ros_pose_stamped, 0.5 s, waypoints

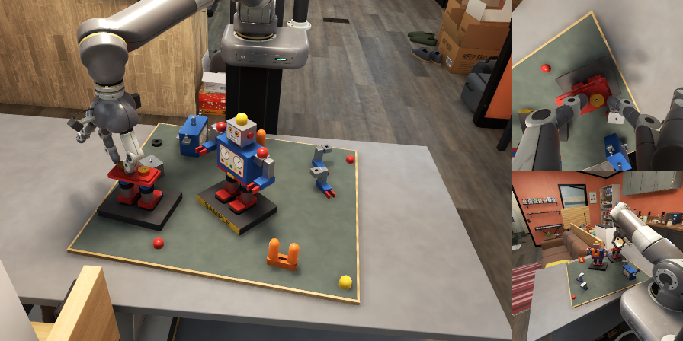R 713 -278 160, -1 -1 -100, -65 -76 2, 34, tips 0 -30 176, 30 125 157, 0 27 178, -30 125 157. Base. Camera 1499 43 752, -80 -1 -60, -4 100 5
pose: {position: {x: 0.7130, y: -0.2779, z: 0.1604}, orientation: {x: 0.939, y: -0.344, z: -0.004, w: 0.009}}
gripper: {position: 0.0338}
thumb: {thumb_x: 0.0000, thumb_y: -0.0299, thumb_z: 0.1760}
index: {index_x: 0.0303, index_y: 0.1249, index_z: 0.1568}
middle: {middle_x: 0.0000, middle_y: 0.0272, middle_z: 0.1780}
ring: {ring_x: -0.0303, ring_y: 0.1245, ring_z: 0.1572}
base: {forward: 0.0000, left: 0.0000, turn_left: 0.000}

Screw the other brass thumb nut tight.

pose: {position: {x: 0.7122, y: -0.2780, z: 0.1580}, orientation: {x: 0.939, y: -0.344, z: -0.004, w: 0.009}}
gripper: {position: 0.0269}
thumb: {thumb_x: 0.0000, thumb_y: -0.0242, thumb_z: 0.1759}
index: {index_x: 0.0303, index_y: 0.1243, index_z: 0.1568}
middle: {middle_x: 0.0000, middle_y: 0.0222, middle_z: 0.1780}
ring: {ring_x: -0.0303, ring_y: 0.1246, ring_z: 0.1571}
